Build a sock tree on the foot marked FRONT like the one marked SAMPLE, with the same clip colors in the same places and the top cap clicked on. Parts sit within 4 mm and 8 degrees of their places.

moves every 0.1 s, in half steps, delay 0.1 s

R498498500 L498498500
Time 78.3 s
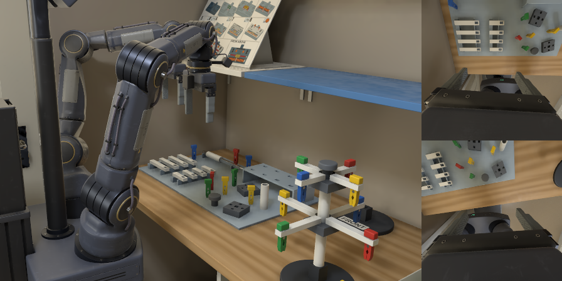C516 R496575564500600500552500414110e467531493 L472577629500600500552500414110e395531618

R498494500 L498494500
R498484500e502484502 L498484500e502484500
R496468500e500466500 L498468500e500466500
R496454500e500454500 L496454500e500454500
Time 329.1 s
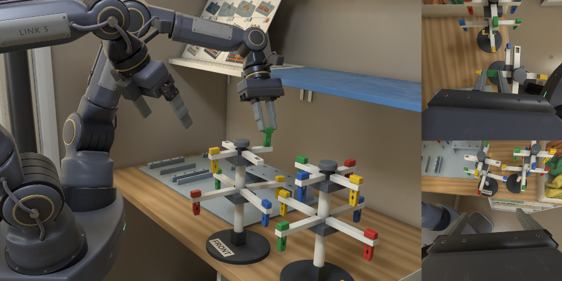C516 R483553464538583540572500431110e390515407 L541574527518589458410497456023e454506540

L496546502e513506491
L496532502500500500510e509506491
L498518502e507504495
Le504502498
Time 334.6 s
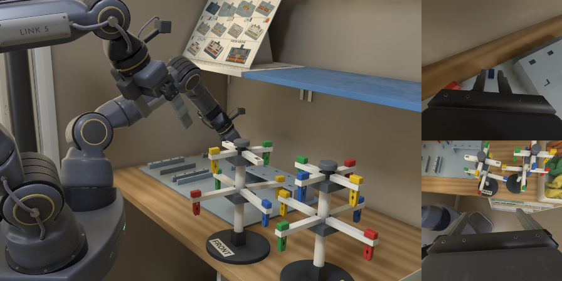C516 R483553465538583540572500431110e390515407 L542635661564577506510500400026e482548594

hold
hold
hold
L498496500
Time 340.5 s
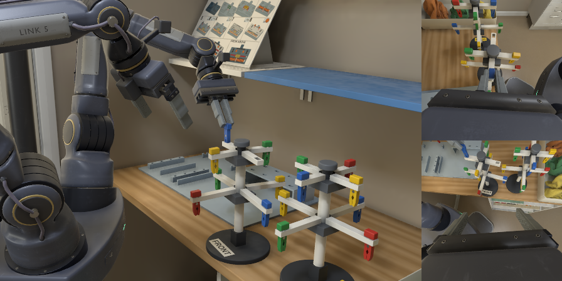C516 R483553464538583540572500431110e390515407 L515573535530574440410500455013e424503574

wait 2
L498522502
L498542500e523492473
L498546500
L498532500500502498510
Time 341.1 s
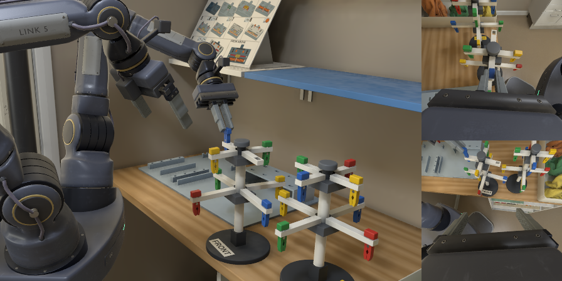C516 R483553464538583540572500431110e390515407 L515578535530574440410500455013e426503571

L498518502
L498504502500500500500
L498500502
L497496506
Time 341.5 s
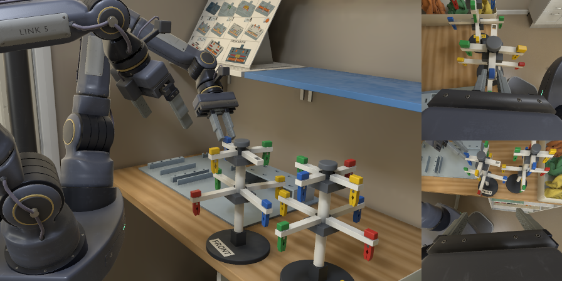C516 R483553464538583540572500431110e390515407 L515582535530574439410500456023e429502569

L490480519
L483462540
L481460572500496500500
L488474599500490500500
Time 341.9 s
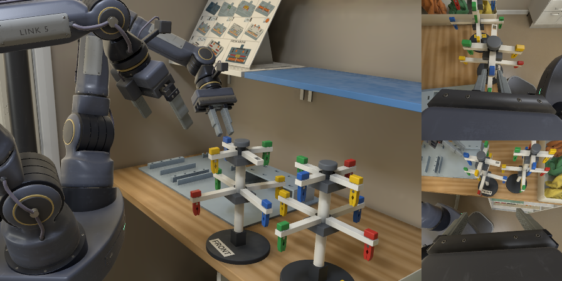C516 R483553464538583540572500431110e390515407 L514579539530574440410500456023e425503573

L498492621498476500500
L505510629496462498500
L511522630496450498500
L515530631496442498505e485506510
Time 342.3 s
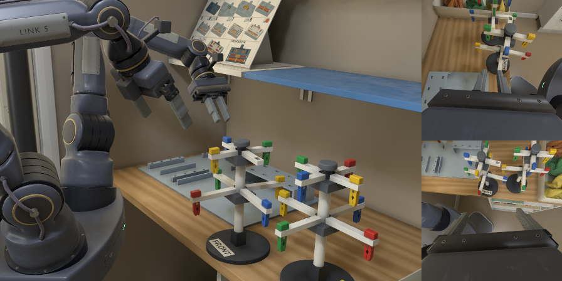C516 R483553464538583540572500431110e390515407 L513576562540573444418500442023e418505579

L517534629498438496500e498502502
L517536627498438496508
L519540631498436496500
L519542629499436494500
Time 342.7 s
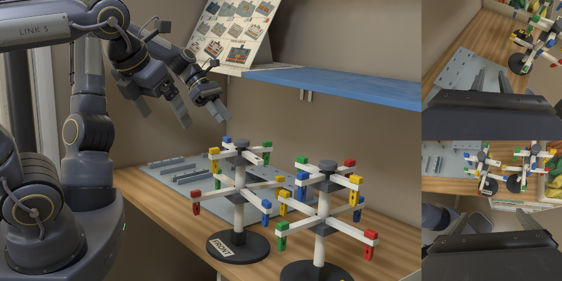C516 R483553464538583540572500431110e390515407 L516583588561570464449500414031e419505578

L519544629501436494500
L517546629501436494505
L517546629501436494500e600520490
L515546627501436494500e599530500
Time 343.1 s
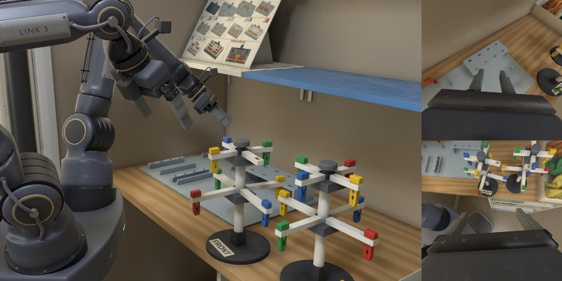C516 R483553464538583540572500431110e390515407 L520592615573568495493501400036e438504571

L515548625501436494500e596538505
L514548622501438494500e593546511
L514550622503438494500e595556511
L514552620503440494500
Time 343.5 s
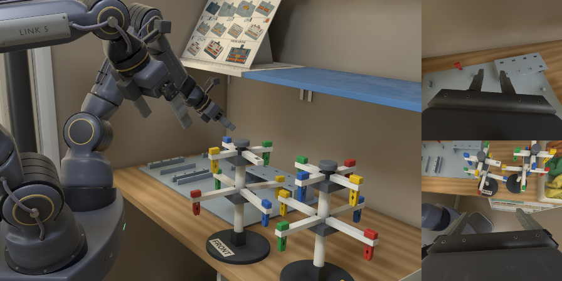C516 R483553464538583540572500431110e390515407 L523602642570565529538500407036e458512572

L518556621502446496500
L520556617502456496500
L522556605502470496500
L520550585502484498500
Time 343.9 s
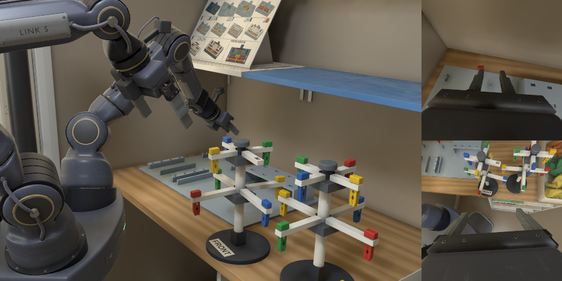C516 R483553464538583540572500431110e390515407 L527615670554562556572500430036e479531580

L521540563
L519530541
L514520520
L507512507
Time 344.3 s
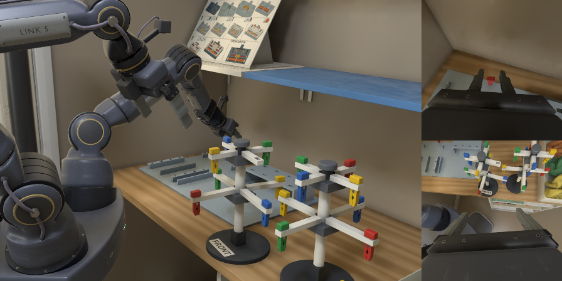C516 R483553465538583540572500431110e390515407 L530622682552562559575501434036e482540586

hold
L500500498
hold
hold
hold
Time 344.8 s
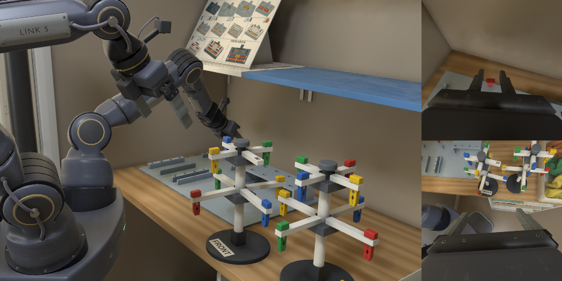C516 R483553465538583540572500431110e390515407 L531624682552562559575501433036e483542587

hold
hold
L498500498
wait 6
L498524502500496498500
L500550504498492498500
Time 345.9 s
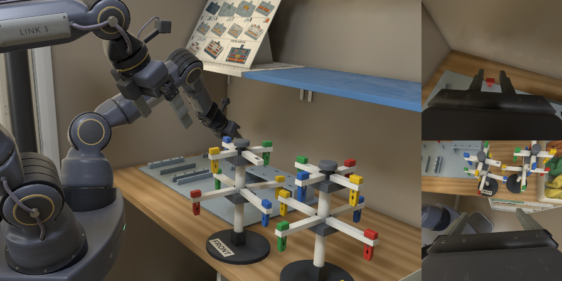C516 R483553465538583540572500431110e390515407 L531624682552562559575501433036e483542587

L500558502
L498542502500498500479
L496522500
L498506500
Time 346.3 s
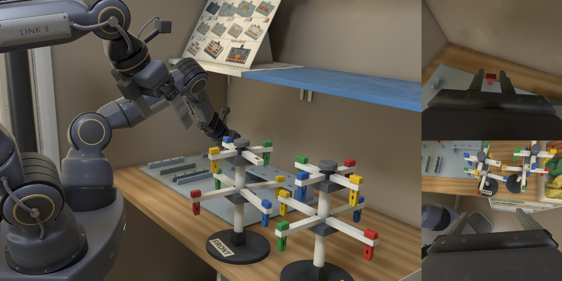C516 R483553465538583540572500431110e390515407 L532634683550562560577500436036e488550587

hold
hold
hold
L498494500
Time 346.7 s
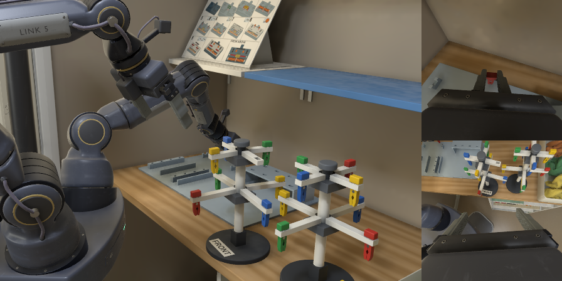C516 R483553464538583540572500431110e390515407 L531635683550562560577500436023e488551587

L498476496
L500452486
L501428460
L502418430500502500500
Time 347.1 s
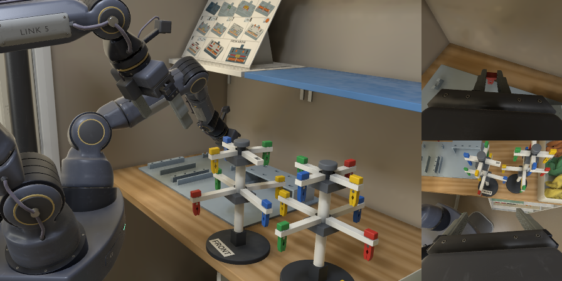C516 R483553465538583540572500431110e390515407 L532630682550562560577500436023e487547586

L503420406500504500500
L503426392500506500500
L504430384500508500500
L504434382500508502500e449424419
